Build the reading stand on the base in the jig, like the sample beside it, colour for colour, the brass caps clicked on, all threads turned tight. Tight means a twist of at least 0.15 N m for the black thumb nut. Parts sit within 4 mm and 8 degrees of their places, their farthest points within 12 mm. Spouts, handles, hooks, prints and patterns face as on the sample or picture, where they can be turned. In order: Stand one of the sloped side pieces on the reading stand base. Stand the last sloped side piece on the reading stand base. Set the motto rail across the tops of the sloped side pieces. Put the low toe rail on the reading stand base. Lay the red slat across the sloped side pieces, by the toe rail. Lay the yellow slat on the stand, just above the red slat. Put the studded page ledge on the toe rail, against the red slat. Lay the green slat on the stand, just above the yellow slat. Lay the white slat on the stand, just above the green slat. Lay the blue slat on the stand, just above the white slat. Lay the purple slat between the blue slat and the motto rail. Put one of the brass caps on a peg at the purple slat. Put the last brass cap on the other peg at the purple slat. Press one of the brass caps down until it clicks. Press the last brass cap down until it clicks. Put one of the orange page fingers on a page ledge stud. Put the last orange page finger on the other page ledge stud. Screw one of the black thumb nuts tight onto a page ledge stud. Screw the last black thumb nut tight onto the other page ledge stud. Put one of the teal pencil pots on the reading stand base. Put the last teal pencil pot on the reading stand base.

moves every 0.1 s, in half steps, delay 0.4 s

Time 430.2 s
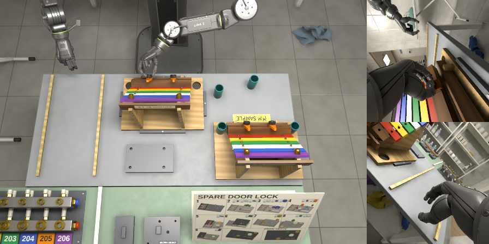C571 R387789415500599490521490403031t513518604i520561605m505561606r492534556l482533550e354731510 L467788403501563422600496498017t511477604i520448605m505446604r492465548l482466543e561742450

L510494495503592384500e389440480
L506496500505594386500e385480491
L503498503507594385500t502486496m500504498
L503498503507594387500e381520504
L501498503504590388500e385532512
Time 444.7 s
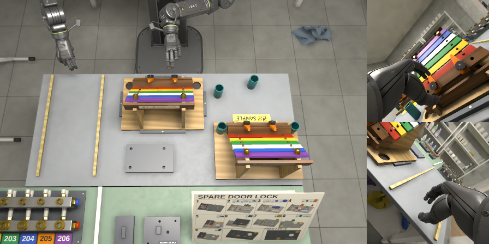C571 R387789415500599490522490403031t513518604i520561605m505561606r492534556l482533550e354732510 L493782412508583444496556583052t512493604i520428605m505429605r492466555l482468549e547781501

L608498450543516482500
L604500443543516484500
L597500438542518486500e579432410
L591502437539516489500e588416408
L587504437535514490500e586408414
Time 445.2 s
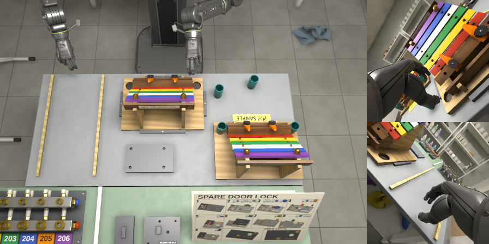C571 R387789415500599490521490403031t513518604i520561605m505561606r492534556l482533550e354732510 L513782407514593465511533594052t512493604i520428605m505429605r492466555l482467550e555778498

L576510446525508493500e569420436
L559514458516504497500e549438457
L538516474e530462478
L521514486
L510510495
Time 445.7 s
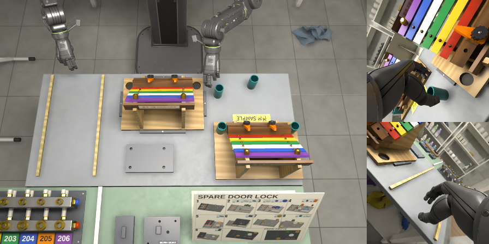C571 R387789415500599490521490403031t513518604i520561605m505561606r492534556l482533550e354732510 L533784394522597491524504597052t512493604i520428605m505429605r492466555l482467550e573763479

L504506499500500500500
hold
L501500503
hold
hold
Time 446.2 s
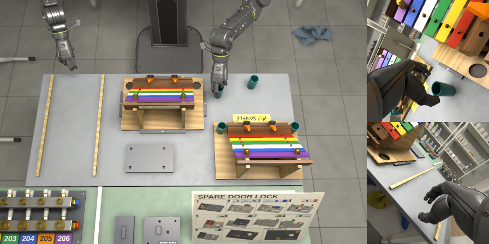C571 R387789415500599490522490403031t513518604i520561605m505561606r492534556l482533550e354732510 L538787391522597494524501597052t512493604i520428605m505429605r492466555l482467550e577758476

L501504503
L504510501
L504522499
L506530500502500501500
L508536501
L508534501
L506528500
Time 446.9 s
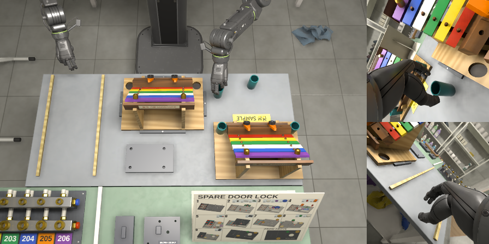C571 R387789415500599490521490403031t513518604i520561605m505561606r492534556l482533550e354732510 L538788391522597494524500597052t512493604i520428605m505429605r492466555l482467550e577758477

L506520500
hold
hold
hold
L501500503
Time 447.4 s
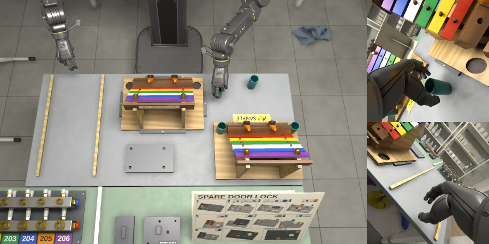C571 R387789415500599490521490403031t513518604i520561605m505561606r492534556l482533550e354732510 L539794390522597495524499597052t512493604i520428605m505429605r492466555l482467550e576759478

hold
hold
Lt502489500i498513500m498511500
hold
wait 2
Lt501496500i500503499
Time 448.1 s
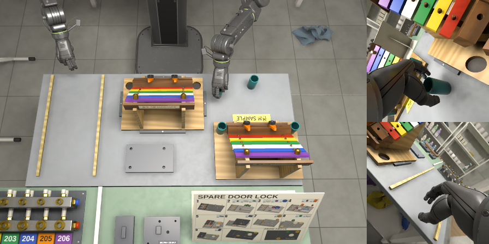C571 R387789415500599490521490403031t513518604i520561605m505561606r492534556l482533550e354732510 L539795390522597495524500597047t513491604i519431606m505431605r492466555l482467550e576760478

Lt501494500i500505499
Lt501492500i499506499
Lt500491500i499508499
Lt500491499
Lt500490498i500510498
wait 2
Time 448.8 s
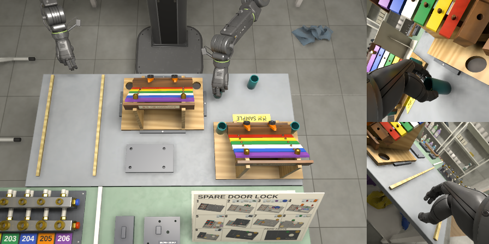C571 R387789415500599490521490403031t513518604i520561605m505561606r492534556l482533550e354732510 L539795390522597495524500597031t514483605i517440606m503439605r492466555l482467550e576760478

L501492503
L501480503
L497456501
L491430501
L476404503e514458462
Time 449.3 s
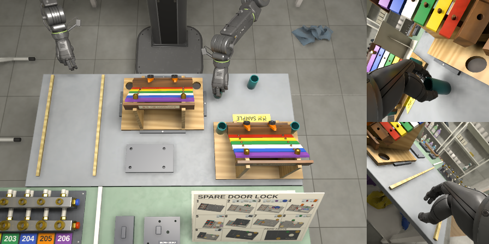C571 R387789415500599490521490403031t513518604i520561605m505561606r492534556l482533550e354732510 L539795390522597495524500597031t513483605i518440606m503439605r492466555l482467550e576760478

L457388503e522432444
L434382504e530392419
L414388506e526356403
L398402510500500500500e510336396
L387416512e486336399
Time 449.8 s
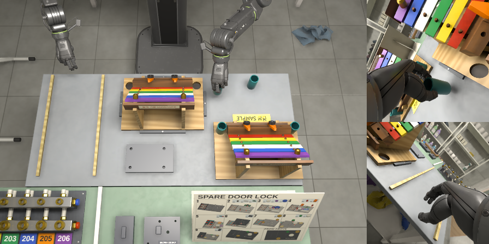C571 R387789415500599490521490403031t513518604i520561605m505561606r492534556l482533550e354732510 L536782390522597494524500597031t513483605i518440606m503439605r492466555l482467550e578754473

L378430514e456342402
L372440512e432360411
L368450513e412374420
L364458513e395394429
L359466514e381404439
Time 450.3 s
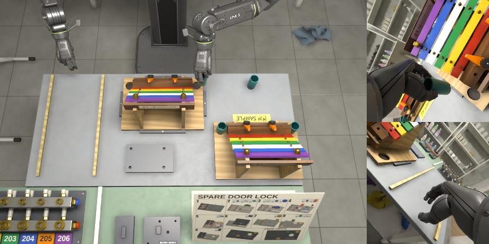C571 R387789415500599490521490403031t513518604i520561605m505561606r492534556l482533550e354732510 L516763391522597494525500597031t513483605i518440606m503439605r492466555l482467550e578726454

L357472515e367406450
L355482515e359412462
L355490515e348414475
L356500517e347432487
L358510518e348460496
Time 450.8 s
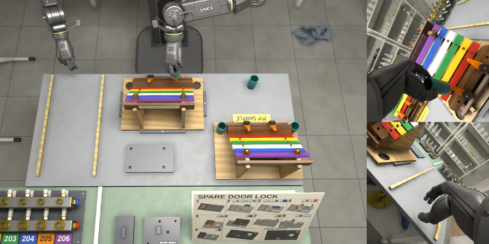C571 R387789415500599490521490403031t513518604i520561605m505561606r492534556l482533550e354731510 L488755393522597495525500597031t513483605i518440606m503439605r492466555l482467550e558705440

L362528519e360512500
L371548518e372564501
Re500502500 L391578518e400612504
L418604514e426632510
L450620512e452634514
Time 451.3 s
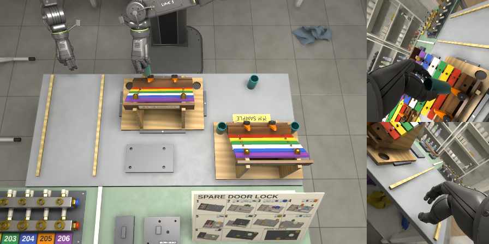C571 R387789415500599490521490403031t513518604i520561605m505561606r492534556l482533550e354731510 L460756396523597495524500597031t513483605i518440606m503439605r492466555l482467550e529693436

L477624507499500502500e473626519
L494612506e485614520
L501596504e493598523
L505570504e494576519
L505546504e495554515
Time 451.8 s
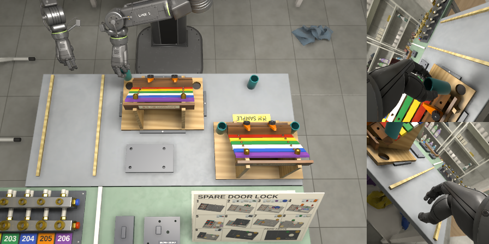C571 R387789415500599490521490403031t513518604i520561605m505561606r492534556l482533550e354732510 L444772398522597495524500597031t513483605i518440606m503439605r492466555l482467550e515710437

L503526503
L503512503
hold
hold
hold
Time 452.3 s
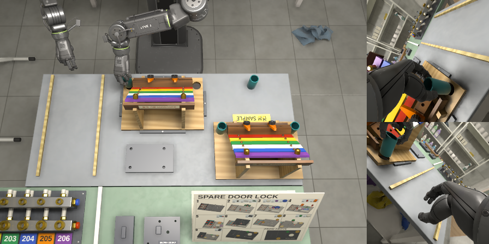C571 R387789415500599490521490403031t513518604i520561605m505561606r492534556l482533550e354731510 L443788398522597495525500597031t513483605i518440606m503439605r492466555l482467550e513728441

hold
L504500501
L503502503
L503506503
L503510503
L501514503
L501518503
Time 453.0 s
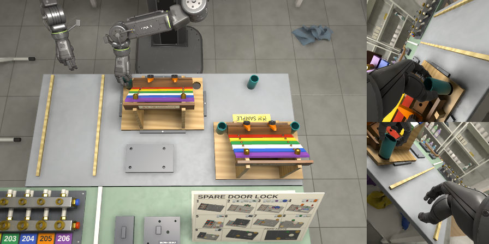C571 R387789415500599490521490403031t513518604i520561605m505561606r492534556l482533550e354731510 L444789398522597495525500597031t513483605i518440606m503439605r492466555l482467550e513730441

L501520503
L501518503e496526511
L503514503
L504508501
L504504501
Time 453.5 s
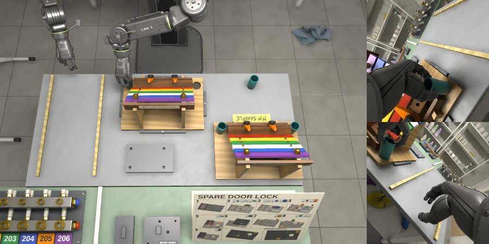C571 R387789415500599490521490403031t513518604i520561605m505561606r492534556l482533550e354731510 L444792398522597495525500597031t513483605i518440606m503439605r492466555l482467550e513731442

hold
hold
hold
L501500503t500499500i500501500
Lt501500500i500501500
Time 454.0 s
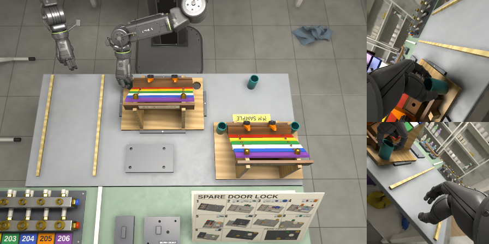C571 R387789415500599490521490403031t513518604i520561605m505561606r492534556l482533550e354731510 L444794398522597495525500597031t513483605i518440606m503439605r492466555l482467550e512735443

Lt500501500i500499500m500499500
L501498503t500501500i500498500m500498500
L501494503t500502500i500498500m500497500
L501488503t500503500i500497500m500496500
L497474503t500507499i500492499m500492500
L498460506t500508499i501491499m501492500
L513444511499500502500t500505500m502494500e522468482
L538432518499502502500i502497500e550442470
L574428525501506503500e586418460
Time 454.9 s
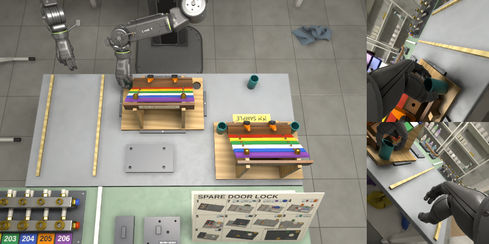C571 R387789415500599490521490403031t513518604i520561605m505561606r492534556l482533550e354731510 L444794399522597495525500597037t513486605i518437606m503436605r492466555l482467550e512735443

L604432531503510503500e617398462
L628444534505514504500e643408474
L642452535507516504500e654432492
L650460531507516504500e665450510
L653466527507516504500e666466527
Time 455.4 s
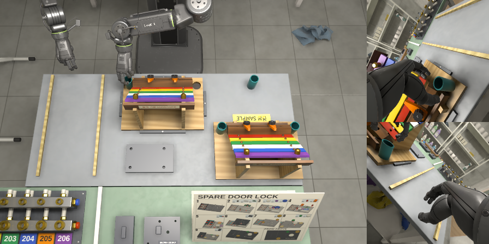C571 R387789415501599490522490403031t513518604i520561605m505561606r492534556l482533550e354731510 L449783401520598494526501596053t513493605i520428605m505428605r492466555l482467550e524723438

L654474524506518506500e666472544
L655480522506518506500e667476561
L656484518506518506500e661476576
L656490516506518506500e652478590
L658494512506518506500
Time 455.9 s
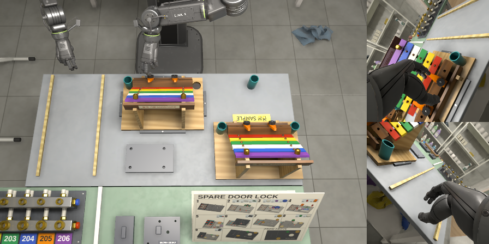C571 R387789415501599490522490403031t513518604i520561605m505561606r492534556l482533550e354731510 L473775406517598494535499594053t513493605i520428605m505428605r492466555l482467550e549714437

L657498508506518506500
L658502504504518508500
L657506501504518508500
L656510497502518507500
L655514494502518507500e563490600
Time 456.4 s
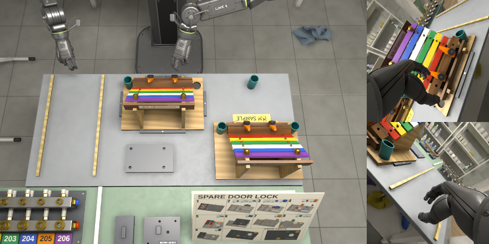C571 R387789415501599490522490403031t513518604i520561605m505561606r492534556l482533550e354731510 L506772409511599497548497588053t513493605i520428605m505428605r492466555l482467550e585709456

L652518489502518507500
L651522487502516507500
L650526483502516507500
L648530482502516507500
L641536480500516506500
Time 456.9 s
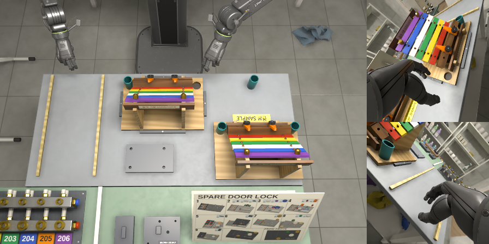C571 R388789415500599490522490403031t513518604i520561605m505561606r492534556l482533550e354731510 L533773409507600498558497582053t513493605i520428605m505428605r492466555l482467550e599708475

L628538480499512504500
L603538480499508502500
L576536484499506502500
L547530490
L525524495
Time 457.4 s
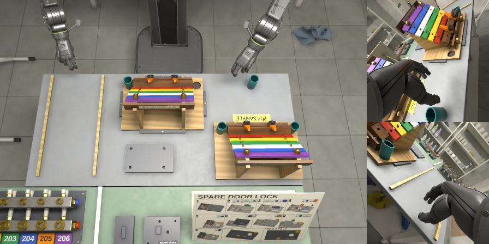C571 R388789415500599490522490403031t513518604i520561605m505561606r492534556l482533550e354731510 L562779405501600500566499575053t513493605i520428605m505428605r492466555l482467550e604709486

hold
hold
hold
hold
hold
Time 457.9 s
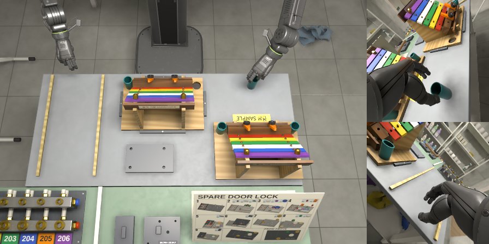C571 R388789415500599490522490403031t513518604i520561605m505561606r492534556l482533550e354731510 L577786402499600500570500572053t513493605i520428605m505428605r492466555l482467550e603713485

hold
L497498501
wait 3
L497504501
L497512501
L499522502
L499530502498500499500
L499536502
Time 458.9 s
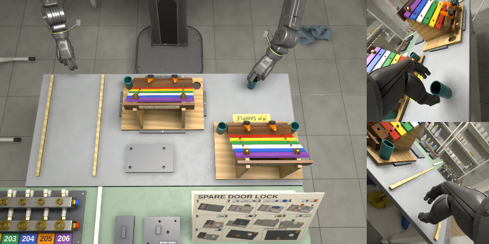C571 R388789415500599490522490403031t513518604i520561605m505561606r492534556l482533550e354731510 L577787402500600500570500572053t513493605i520428605m505428605r492466555l482467550e603713484

L499536502e493508483
L499530502e493506487
L499520502
hold
hold
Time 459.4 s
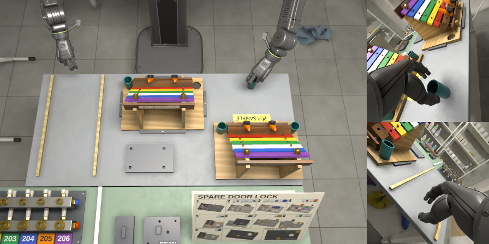C571 R388789415500599490521490403031t513518604i520561605m505561606r492534556l482533550e354731510 L577792402500600500570500572053t513493605i520428605m505428605r492466555l482467550e602715482

hold
hold
Lt501495500i498506500m498506500
Lt501489500i498513500m498512500
Li498512500
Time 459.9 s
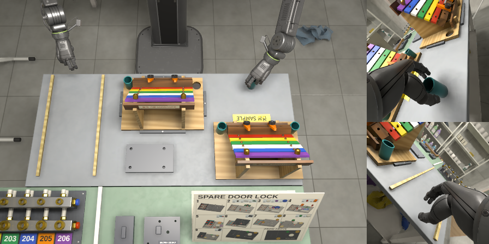C571 R388789415500599490522490403031t513518604i520561605m505561606r492534556l482533550e354731510 L577795402500600499570500572053t513493605i520428605m505428605r492466555l482467550e602716481

hold
hold
Lt501497499i500503500
Lt501496499i500504500m501501500
Lt501495498i500505499m501502500
Lt500494498i499506499m501503500
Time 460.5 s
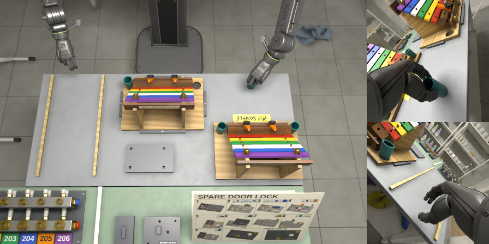C571 R388789415500599490521490403031t513518604i520561605m505561606r492534556l482533550e354731510 L576795402500600499570500572032t514484605i518440605m503439605r492466555l482467550e602716481

Lt500493498
Lt500491499i499505498m500502499
hold
hold
L499494502
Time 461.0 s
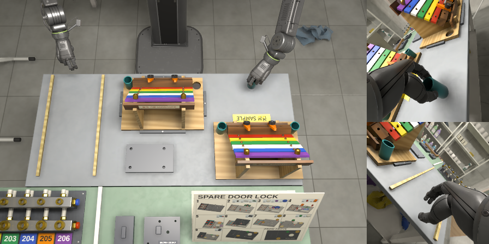C571 R388789415500599490521490403031t513518604i520561605m505561606r492534556l482533550e354731510 L577795402500600499570500572030t514484604i518441606m504440606r492466555l482467550e602716481

L497484501
L487470502500498500500
L470456501500492500500
L443448501500480500500
L418448499500468500500
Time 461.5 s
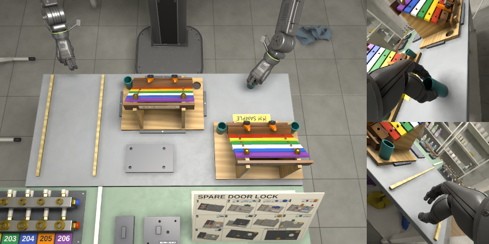C571 R388789415500599490522490403031t513518604i520561605m505561606r492534556l482533550e354731510 L576795402500600499570500572030t514483604i517441605m504440605r492466555l482467550e602715482

L398450499500460500500
L385454497500454500500
L379456497499450502500
L380458495499448502500
L380460495497446503500e467494439
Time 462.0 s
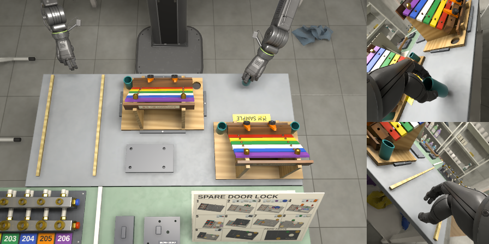C571 R388789415500599490522490403031t513518604i520561605m505561606r492534556l482533550e354731510 L568787402501600500561499579030t514483604i517441605m504440605r492466555l482467550e603712483

L378462493495446503500
L378464495496446501500
L378468495497446501500
L380476495497452501500
L385488497497458501500e416508408
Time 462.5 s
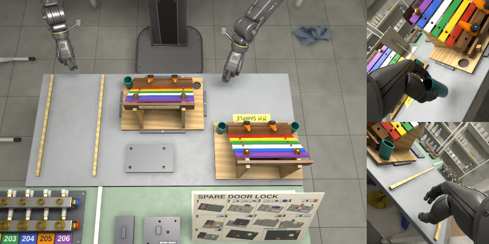C571 R388789415500599490521490403031t513518604i520561605m505561606r492534556l482533550e354731510 L542779401501600501529499596030t514483604i517441605m504440605r492466555l482467550e598708473

L412520499497470501500
L443550501
L472570502
L491574501
L499560502
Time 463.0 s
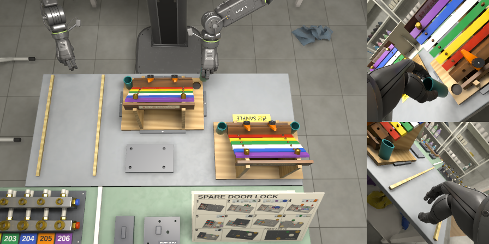C571 R387789415500599490521490403031t513518604i520561605m505561606r492534556l482533550e354731510 L520776400501600500499500600030t514483604i517441605m504440605r492466555l482467550e585709456

L501542503
L501524503500500500500
hold
hold
hold
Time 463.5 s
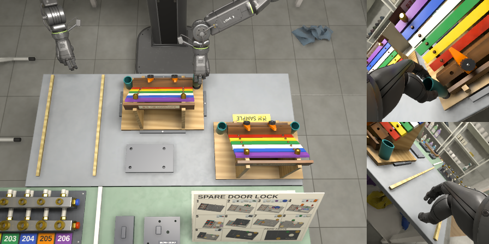C571 R387789415500599490521490403031t513518604i520561605m505561606r492534556l482533550e354731510 L516787399500600500495500600030t514483604i517441605m504440605r492466555l482467550e580716453

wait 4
L503498503
hold
hold
hold
L501500503499500497500
hold
L499504502497500495500
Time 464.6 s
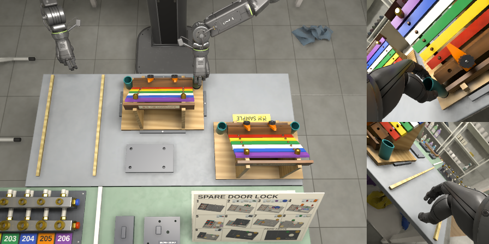C571 R387789415500599490521490403031t513518604i520561605m505561606r492534556l482533550e354731510 L516789400501600500495500600030t514483604i517441605m504440605r492466555l482467550e580718453

L499508502496500492500
L499512502e485502489
L499516502
L499518502
L501520503
L501520503
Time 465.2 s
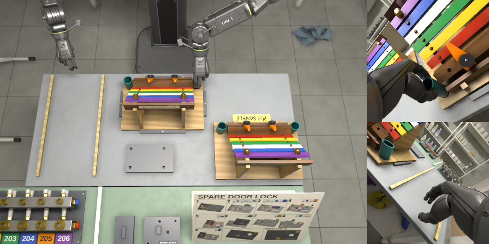C571 R387789415500599490521490403031t513518604i520561605m505561606r492534556l482533550e354731510 L516790399503600499495501600030t514483604i517441605m504440605r492466555l482467550e579718452

L501516503
hold
hold
hold
hold
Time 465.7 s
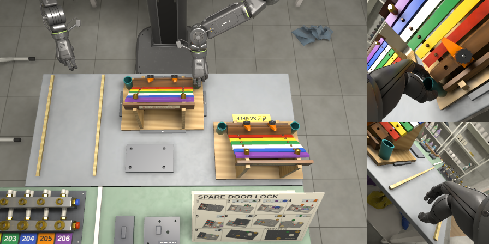C571 R387789415500599490521490403031t513518604i520561605m505561606r492534556l482533550e354731510 L516794400505600498495502600030t514483604i517441605m504440605r492466555l482467550e577720451

L502500501t500494499i501500500m499500500
L502502501t500498500i500500501m499500500
Lt500501500i499500500m501500500
L501498503t500502500i499500500m501499500
L501494503t500502500i500499499m500498500
L501490503t500502500i500497500m500497500
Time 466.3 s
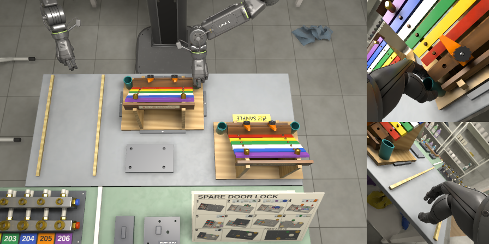C571 R387789415500599490521490403031t513518604i520561605m505561606r492534556l482533550e354731510 L516795399505600498495502600030t514483604i517440605m504440605r492466555l482467550e577720451

L501480503t500505500i500494500m500493500
L503468505t499511500i501488500m501489500
L513454511t499510500i502489500m501489500
L527442521i502492500
L543434530i502496500e548458534
